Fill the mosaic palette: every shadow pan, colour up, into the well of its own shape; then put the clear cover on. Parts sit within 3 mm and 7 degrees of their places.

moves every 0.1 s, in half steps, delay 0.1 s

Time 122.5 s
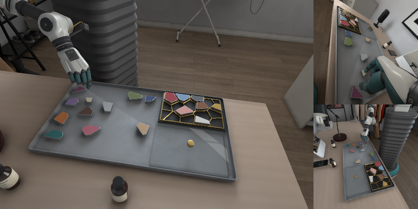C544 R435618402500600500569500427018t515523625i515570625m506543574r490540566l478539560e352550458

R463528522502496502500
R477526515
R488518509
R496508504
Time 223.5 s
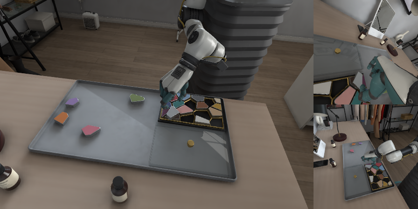C544 R521615371497600497426495433033t515513610i515580610m506543574r490540566l479539560e544576469

hold
Ri500501502
Rt501496507i499506509
Rt502488512i499516513
Rt501480512i500521510
Rt498480506i501516504
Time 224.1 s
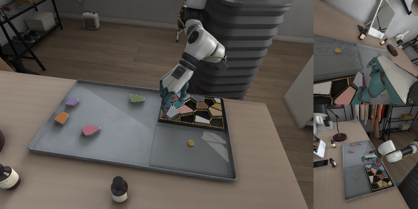C544 R521615371497600497426496433048t517505619i514593622m506543574r490540566l479539560e544576469

Rt501487502
Rt500495500i501503500
Rt499498500i500501500
hold
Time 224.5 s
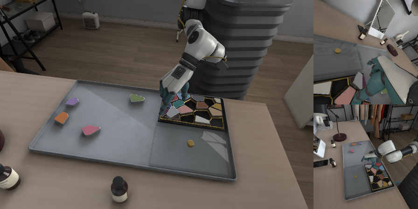C544 R521615371497600497426496433071t516489623i515606624m506543574r490540566l479539560e544576469

hold
Rt500516502i500488502
hold
R503496500501502499500t500514501i500487501
R503496500501504499500t500508500i500489500
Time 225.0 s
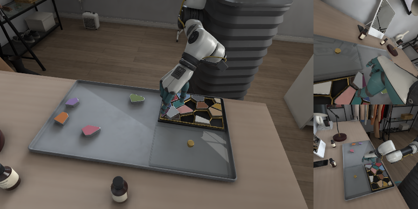C544 R521615371497600497426496433052t515502625i515594626m506543574r490540566l479539560e544576469

R501496499501504499500t500509499i500489499
R500498500503504500500t500500499i500499500
R501498501503504500500t500507499i500495500m500500498r500500498l500500499
R503498500503504500500t499500500i500498500m500501500r501500500l500499500
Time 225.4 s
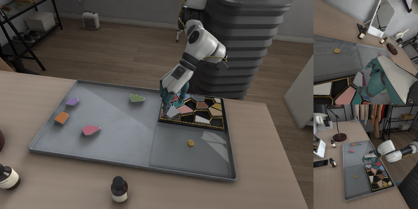C544 R521615371498600498424497435041t515509624i515586625m506543574r490540566l479539560e544576468

R503498500501504499500t500505500i500492500m500500499r500500499l500500499
R503498500501504499500t500499500i500499500m500500501r500500501l500500501
R501502501503504500500t500505500i500496500l500501500
R501506501503504500500t500501500i500502500l500500501
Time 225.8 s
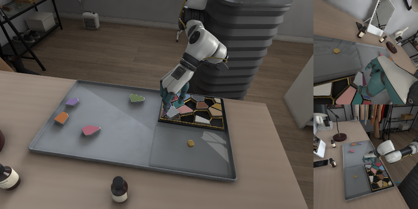C544 R521615371499600500422499437035t515512624i515580626m506543574r490540566l478539559e545576467

R503510500
R503512500501502499500t500498500
R501514499t500499500
R500512500
